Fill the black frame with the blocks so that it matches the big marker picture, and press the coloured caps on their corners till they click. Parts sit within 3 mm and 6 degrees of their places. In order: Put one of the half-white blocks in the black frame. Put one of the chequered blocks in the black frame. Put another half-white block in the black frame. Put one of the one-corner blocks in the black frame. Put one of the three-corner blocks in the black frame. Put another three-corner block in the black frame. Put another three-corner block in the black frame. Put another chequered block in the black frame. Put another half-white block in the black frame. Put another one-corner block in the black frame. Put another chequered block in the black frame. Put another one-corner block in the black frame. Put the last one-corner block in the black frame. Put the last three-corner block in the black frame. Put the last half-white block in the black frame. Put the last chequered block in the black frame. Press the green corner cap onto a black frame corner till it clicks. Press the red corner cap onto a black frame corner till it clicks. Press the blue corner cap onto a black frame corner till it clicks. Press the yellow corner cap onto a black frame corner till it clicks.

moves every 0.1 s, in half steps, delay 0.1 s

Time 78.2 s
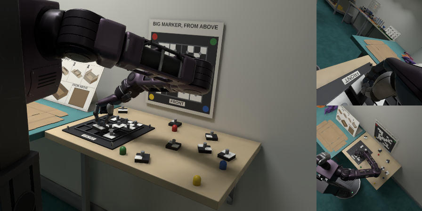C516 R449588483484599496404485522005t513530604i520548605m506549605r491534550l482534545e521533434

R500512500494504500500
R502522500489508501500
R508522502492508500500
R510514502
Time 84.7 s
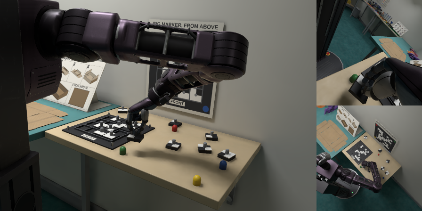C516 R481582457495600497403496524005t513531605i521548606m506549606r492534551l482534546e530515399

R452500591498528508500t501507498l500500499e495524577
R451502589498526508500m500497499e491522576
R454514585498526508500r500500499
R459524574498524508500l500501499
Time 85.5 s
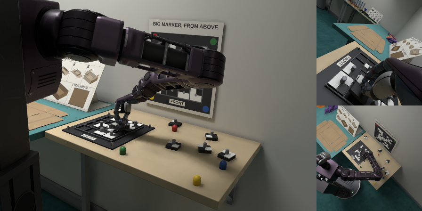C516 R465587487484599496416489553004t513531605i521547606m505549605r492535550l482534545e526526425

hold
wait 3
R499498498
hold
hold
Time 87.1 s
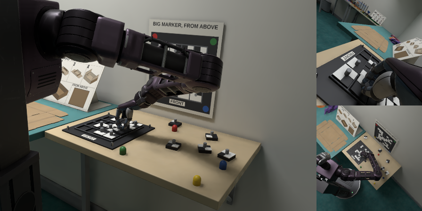C516 R467592486485599495413489549004t513531605i520548606m505549605r492535550l482534545e525529426

R492504498503500486500
R496502499501500494500
hold
hold
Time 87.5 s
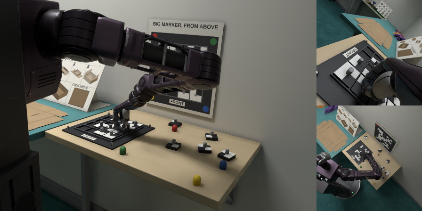C516 R466593486496600497413498549004t513531605i520548606m505549605r492535550l482534545e525527428

R498498500t500505498i499497499m500498499
Rt500502500i500499500m500499500
R498496500t500499500i500501500m500501500
R499492498t500497500i500503500m500503500
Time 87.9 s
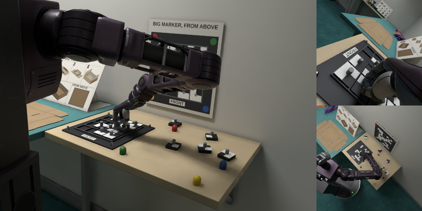C516 R466593486496600497413498549005t513530605i520548606m505549605r492535550l482534545e525527428

R505478497t500495500i500505500m500505500
R516464494t500491499i500510499m500510499r500500502l500500501
R550462480502502499500t500493500i500507500m500507500r500500503
R583472465502504499500m500503500l501498503
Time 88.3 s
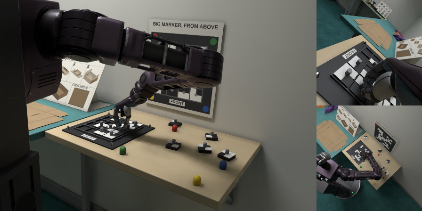C516 R467589486496600497413498549015t512526605i520553606m505554605r492535550l482534545e526525426

R603486458500506498500t500499500l501498503
R608496457501506496500r499500502
R609500459501506496500i500499500l500500502
R609500459501504496500
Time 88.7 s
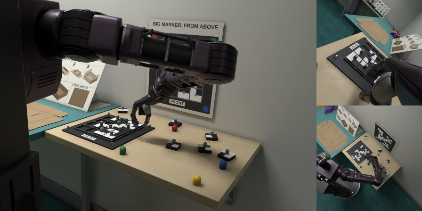C516 R487585478497600499414498552023t512522605i520558606m505557605r492535553l482533548e529520410

R607502461501504496500
R598508463501504496500r500499501l500500501
R568516474500504498500
R536524486
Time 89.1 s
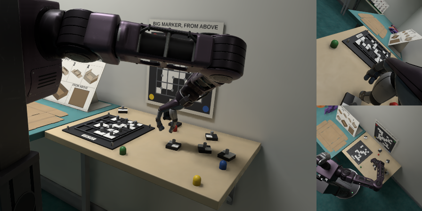C516 R509586470499600500416500555023t513522604i520557606m505557605r491535554l482533549e530516399

R512518495
hold
R498500501500500498500
hold
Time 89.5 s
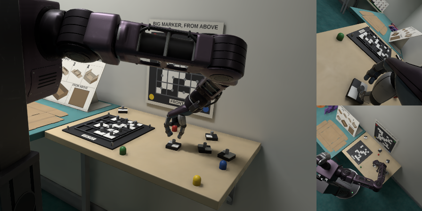C516 R514590468499600500417500555022t513522604i520557606m505557605r491534555l482533550e530516399

R498500501t500501500i500499499
R498510501m500499500
R497520503i500499500
R497524503t500504499i500497500m500498500l500500499
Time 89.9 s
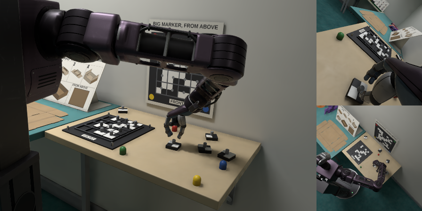C516 R514590468500600500417500555021t513522604i520556605m505557605r491534555l482533550e530516399

R498522501t500502500i500498500m500497500l501500500
R498514500t500504499m500498499
Rt500498500m501500500l500500501
Rt500503500i500498500m500499500l500500499
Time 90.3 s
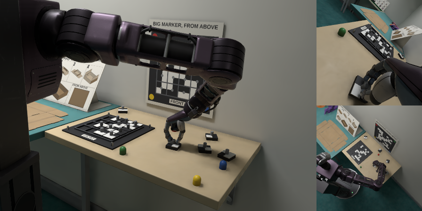C516 R514595469500600500417500555016t513525604i520554605m505554605r491534555l482533550e530518401

Ri500496501m500497501l500500501
Ri500496500m500496500l501500500
Rt500503500i500495500m500495500
Rt500503501i500494500m500495500
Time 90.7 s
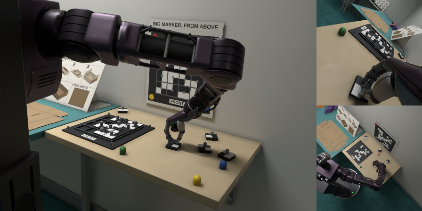C516 R514595468500600500417500555011t513527604i520551606m505552605r491534555l482533550e530518401

Rt500503500i500495500m500495500
Rt500499500m500495500
Rt500503499m500499499
Rt501508497i499496498m500498498r500500499l500500499
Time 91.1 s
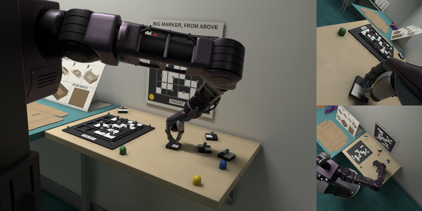C516 R514595468500600500417500555006t513528605i520547606m505547606r491534555l483533550e530518401

R498496501t501508498i499497499m500500499r500500497l500500498
R498482501
R490464506500502498500m500498499l500500498
R468446519501504496500t500505499r500501498l500501498
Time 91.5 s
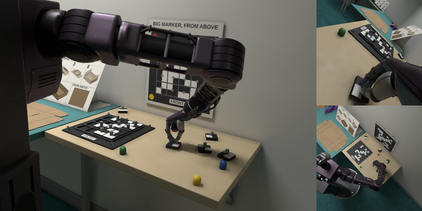C516 R514594469500600500417500555005t513529604i520547606m505548605r491534553l482533548e530518401

R446440534501506494500
R426454547501506494500e502498523
R414472557503506495500e501506544
R409486560503506497500e499510560
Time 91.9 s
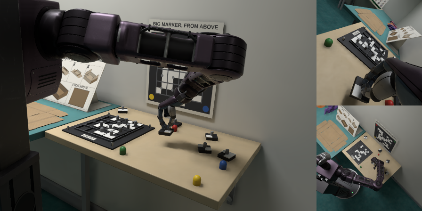C516 R504583475504600501419503558005t512529605i520546606m506548605r491535551l482534546e530516402

R407494559501506496500t501506498r500500499
R407498557501506494500
R405500559503506495500t502506498l500500499
R407500559503506495500t502507498i499496498
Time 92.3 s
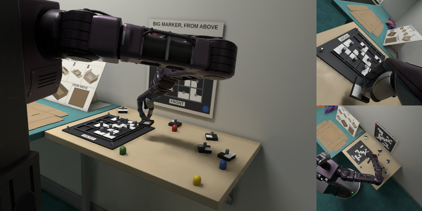C516 R486582487508600502421505561005t512529604i520546606m506548605r491535551l482534546e529519416

R407500559501506494500
R407500557501506494500
R409502558503506495500
R415510553503506495500e452518585
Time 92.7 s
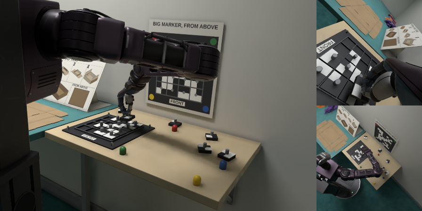C516 R467582499512599502424507565005t513530604i520547605m506548605r491535550l482534545e523524435

R424520547501506494500
R449528531501504494500
R474528514
R491518502502502499500
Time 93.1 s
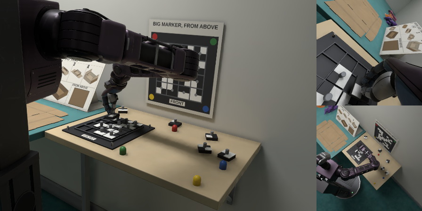C516 R453586509516599503427510568005t513530604i520547605m506548605r491535550l482534545e513528450

hold
hold
hold
R499510498501504502500
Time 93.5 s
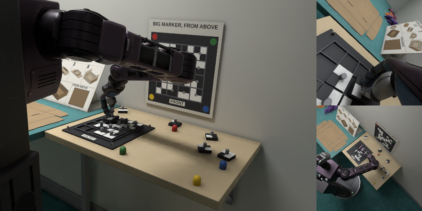C516 R452588510516599504428510568005t513530604i520547605m506548605r491535550l482534545e512530451

R497520495501506502500
R491520494
R486514497500502502500
R492510498498500510500
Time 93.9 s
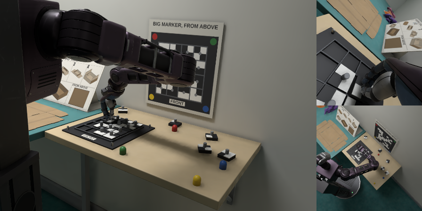C516 R451591509515599504429508570005t513530604i520547605m506548605r491535550l482534545e512532450

R502506500498500518500
R508506500497500522500
R508508500497500522500
R506504501497500514500
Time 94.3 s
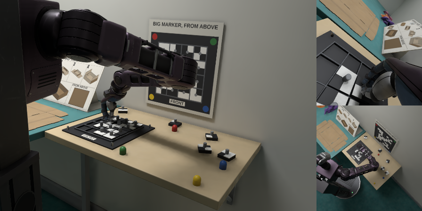C516 R451593509505600502429502570005t513529604i520546605m506548605r491535550l482534545e513533448

R502502500
hold
hold
R499498498t501505499i500497499r500500499
Rt500502500i500499500m500499500r500500499
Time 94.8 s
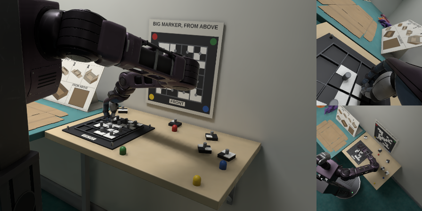C516 R452593509499600500429499570005t513529604i520546605m506548605r491535550l482534545e514533447

R498496500t500499500i500501500m500501500r500500501
R498492500t500497500i500503500m500503500r500500501
R504478499500502500500t500495500i500505500m500505500
R517462496500506500500t500492500i501511500m500509500r500500502l500500501
R554462489500514500500t500495500i499508500m500507500r500499502l501499502
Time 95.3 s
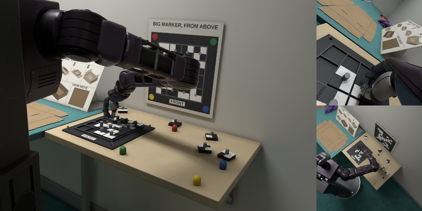C516 R452591509499600500429499571010t513527605i521549605m506551605r492535551l482534545e514532446

R589470483500520500500m500504500r500499503l501499503
R610486480500524500500
R614494479500526500500r500500502e536472431
R616500482500526498500r500500502l500500501
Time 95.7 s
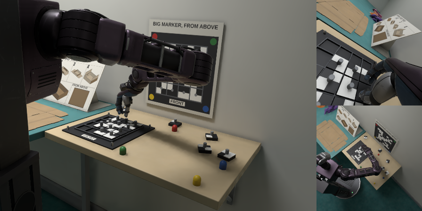C516 R468586506499600500439499579023t513522605i520557605m506557605r492534553l482533548e522527436

R616500482499526498500l500500501
R616502480498524500500l500500501
R616498480500524500500l500500501
R616498480500524498500
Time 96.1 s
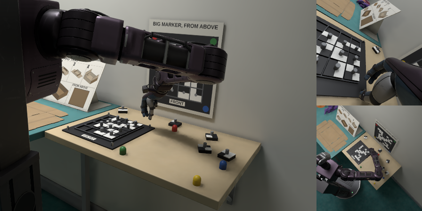C516 R493586502499600500454499589023t513521605i520557605m506557605r492534555l482533549e527523423

R614500479500526498500
R614500479500526500500
R614498481498524500500
R616500480499524498500
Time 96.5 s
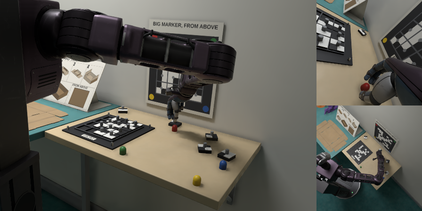C516 R517586498499600501471499596023t513521605i520557605m506557605r492534555l482533550e529521414

R614500481500526498500
R612502481500526498500
R603506483500522498500e500502508
R573516487499516498500
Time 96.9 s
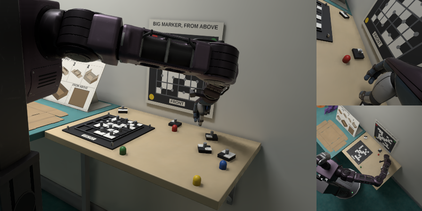C516 R541586494499600500489500599023t513521605i520557605m506557605r492534555l482533550e529520411

R539522493499512498500
R513516497
hold
hold
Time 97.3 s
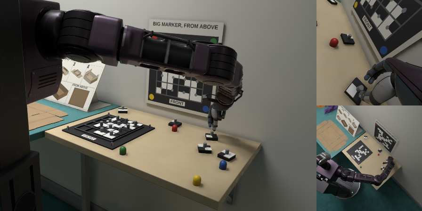C516 R552590492500600500498500600023t513521605i520557605m506557605r492534555l482533550e529522413

hold
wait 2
R496498501
hold
hold
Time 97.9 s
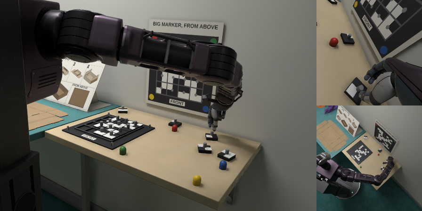C516 R552590493500600500497500600023t513521605i520557605m506557605r492534555l482533550e529522413

hold
R498510500t500501500i500499500m500499500
R496520501
R496524501t500506499i500497499m500498499r500500499l500500499
R498520500t500502500i500498500m500498500r500501500l501500500
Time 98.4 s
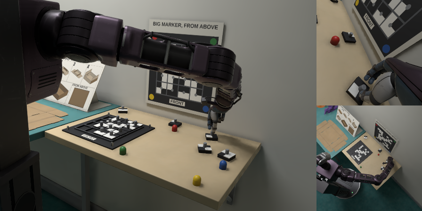C516 R552592493500600500497500600021t513522605i520556605m506557605r492534555l482533550e529523414

R499512498t500504499i500498500r500500499
R498504500t500504499i500498500m500498500r500500498l500501498
Rt500502500i500499500m500499500r500500501l500501500
Rt500502501i500495500m500496500r500500501l500500501
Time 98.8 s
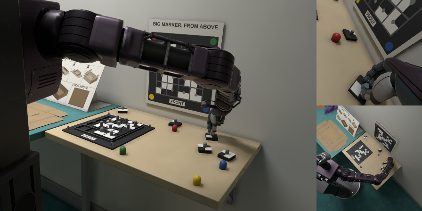C516 R552595493500600500497500600013t513528604i520553605m506554605r492534554l482533548e528524415

Rt500502501m500496500
Rt500503500i500495500m500496500
Rt500505500i500495500m500495500
Rt500502500i500495500
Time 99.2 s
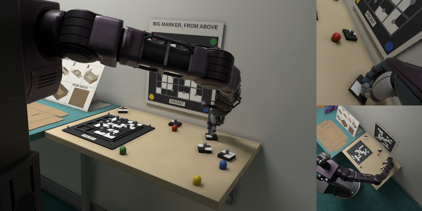C516 R552595493500600500497500600008t513529605i520549606m506550605r492534556l482533550e528524415

Rt500499500i500500499m500495500
Rt500504499i499497499m500499500
Rt501509497i499497499m499499499r500500498l500500498
R496496499t501508498
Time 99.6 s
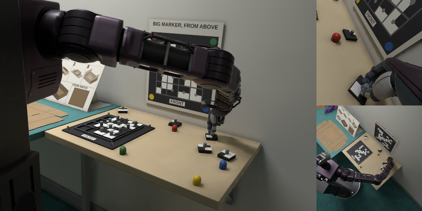C516 R552595493500600500497500600006t513528605i520548605m506548606r492534556l482533550e528524415

R494480500502498500500r500500497
R489460501502494500500m500498499l500500498
R463444507501486502500t500505499r500500498
R433440514501478502500r500501498l500501498
